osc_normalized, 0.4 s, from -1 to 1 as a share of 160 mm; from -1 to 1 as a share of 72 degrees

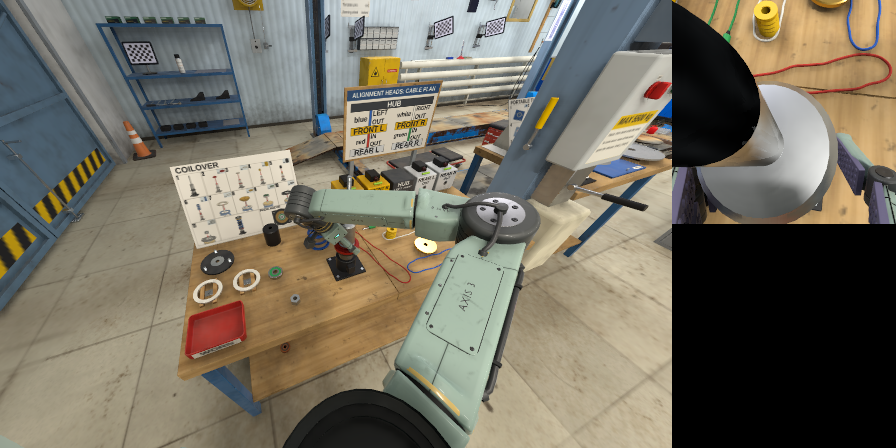R 722 136 123, 46 -34 -82, -67 -73 -8, 78. Base. Head 17 41. Camera 236 25 624, 72 22 -65, 30 -96 0

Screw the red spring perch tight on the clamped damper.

[-0.013, 0.006, -0.002, 0.003, 0.001, -0.462, -0.52, 0.000, 0.000, 0.000, 0.000, 0.000]
